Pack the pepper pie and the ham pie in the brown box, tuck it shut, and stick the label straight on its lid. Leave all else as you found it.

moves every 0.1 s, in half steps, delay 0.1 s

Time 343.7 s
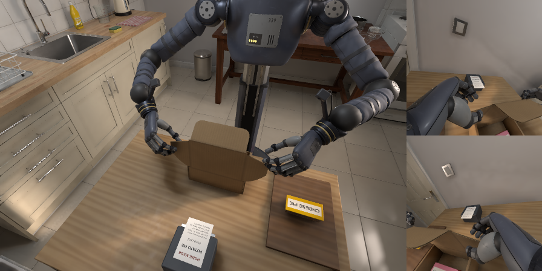C543 R476625372577557473467500405027t515526625i521567625m503567625r488568621l473569610e440603488 L546614349422557526532500595027t515474624i521433625m504432625r487432622l472430609e654601408

R502506501 L496522502500502500500
R503508502t500505500i500496500m501497501r500496500l500496500 L495532504t500495500i500503500m500504500r501504500l500504500
R503510502t500506500i500495500m501496501r500495500l500495500 L492540504m500505500r501505500l500505500
R503510502t500506500m500496500l500495500 L492542504t500495500i500503501m500505500r500505500l500505500
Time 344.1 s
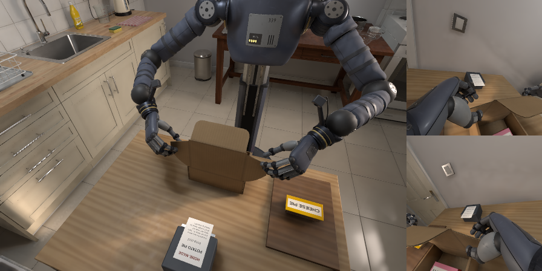C543 R477626373577557473467500405023t515528625i521566625m504566625r488566622l473568610e440604489 L545619349422557527533500594023t515472625i521434625m504434625r487434622l472432609e653602409

R502508501t500505500i500495500m500494500r500495500l500494500 L492540504t500495500i500503501m500505500r500505500l500505500
R502506501t500505500i500495500m500494500r500495500l500494500 L493532503t500495500i500504500m500505500r500505500l500505500
Rt500505500i500495500m500495500r500495500l500494500 L496522502t500495500i500506500m500505500r500505500l500505500
Rt500505500i500495500m500494500r500495500l500494500 L499512502t500495500i500507500m500505500r500505500l500505500
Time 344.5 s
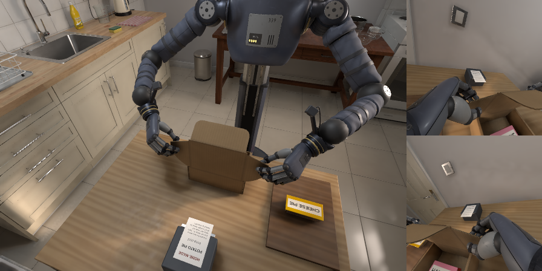C543 R477628373577557473467500405010t515534625i521559625m504559626r488560622l473561610e441604489 L543627350422557527533500594012t515466625i521438626m504441625r488440622l472438609e651606411

Rt500505500i500495500m500494500r500495500l500494500 L500504500t500495500m500505500r500505500l500505500
Rt500505500i500495500m500495500r500495500l500495500 Lt500495500i500507500m500505500r500505500l500505500
Rt500505500i500494500m500500499r500495500 Lt500495500i500506500m500505500r500505500l500505500
Rt501507497i500497498m500498498r500494500l500496499 Lt500497499i500503499m500501499r500506500l500506500
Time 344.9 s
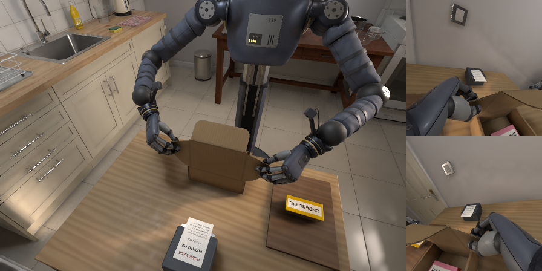C543 R477628373577557473467500405001t515538625i521554626m504554626r488554622l473554610e441605489 L543628350422557527533500595001t515462625i521445626m504446626r487446622l472444609e651606411

Rt501514494i500495497m500496498r500498499 Lt501489496i500505497m500502498r500502499
Rt502520491i499492495m500494498r500496498 L499500502t502482492i499508495m500503497r500503499
R500500500t502519492 Lt502480491i499508495m500504498r501503498
Rr501497499 Lt502481492i499510495m500505498
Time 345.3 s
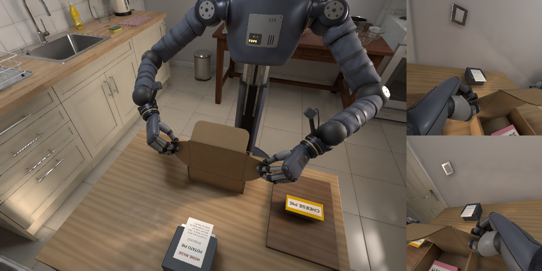C543 R477628373577557473467500405000t515540624i521554625m504553625r487552622l473551609e441605489 L543628350422557527533500594000t516460624i521446625m504446625r487448622l472449609e651606411

Ri500491497 Lt501482493l500501500
Li500511496
Lm501505498r500502499
L503498499
hold
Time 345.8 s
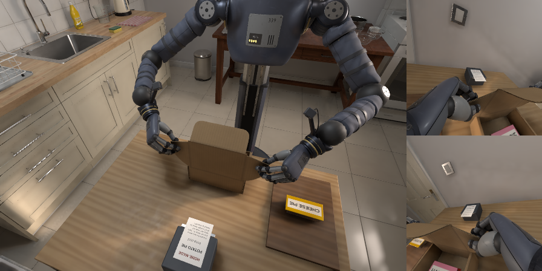C543 R477628373577557473467500405000t516540624i521554625m504553625r488552622l473551609e441605489 L543628350422557527533500594000t516460624i522446625m504447625r488448622l472450609e651606411

hold
R499500504500510500500 L502498504500492500500
R502500508500518500500 L502498508500484500500
R506500513502526501500 L503498514500474500500
